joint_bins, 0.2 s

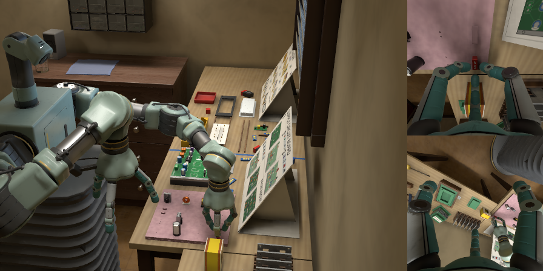R joints 119 60 -85 111 -123 147 88, 386 -320 318, 0 0 -100, 0 100 0, 142, tips 0 -82 147, 71 41 147, -71 41 147. L joints 83 3 -89 61 -130 106 54, 581 -16 39, 0 0 -100, 87 50 0, 21, tips 0 18 147, 16 -9 146, -16 -9 147. Torso joints 291. Base. Camera 708 -1236 984, -12 88 -46, 99 14 0

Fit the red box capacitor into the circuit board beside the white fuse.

128 128 128 128 128 128 128 255 128 128 128 128 128 128 128 128 128 127 128 128 127 128 127 128 37 128 128 128 128 128 128 128 128 128 128 128 128 128
